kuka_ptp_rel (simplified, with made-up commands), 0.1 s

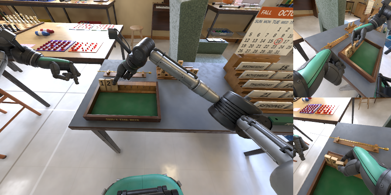R joints 79 17 -57 91 56 -74 80, 586 104 73, -25 63 -73, 94 -2 -34, 0, tips 15 37 124, 16 59 126, 7 45 63, -10 43 56, -22 42 51. L joints 68 42 -21 66 97 -102 -10, 573 272 84, -53 -48 -70, -75 65 13, 0, tips 21 -44 81, 18 -48 125, 6 -43 74, -10 -40 66, -22 -39 60. Torso joints 115. Base. Head -5 33. Camera 220 -8 386, 63 -7 -77, -8 -100 3

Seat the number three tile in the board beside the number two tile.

R: PTP_REL {A1 -0.19, A2 0.10, A3 -0.24, A4 0.25, A5 -0.89, A6 0.35, A7 0.27}
